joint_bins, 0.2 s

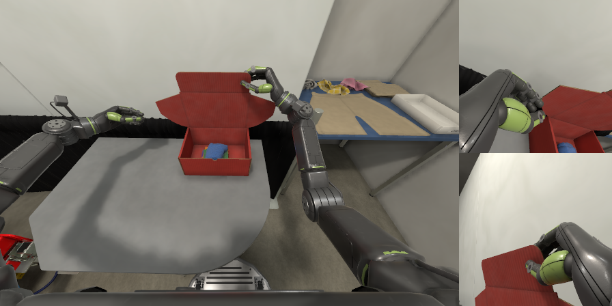R joints 46 8 -7 72 111 -47 -38, 634 -49 1135, 19 98 -11, 56 -2 83, 2, tips 19 42 123, 21 61 126, 4 56 124, -12 55 121, -27 55 109. L joints 50 63 -47 69 143 -43 5, 603 350 1011, 18 -95 -27, -98 -19 1, 3, tips 15 -38 124, 21 -57 125, 4 -56 125, -12 -57 121, -28 -59 109. Torso joints 392. Base. Head 0 48. Camera 101 2 1360, 67 0 -74, 0 -100 0

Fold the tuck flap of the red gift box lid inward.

128 128 128 128 128 128 128 0 127 128 128 128 129 128 128 128 128 128 128 128 128 128 128 128 128 128 128 128 128 128 10 128 128 128 128 128 128 128 128 128 128 128 128 128 128 128 128 128 128 128 128 128
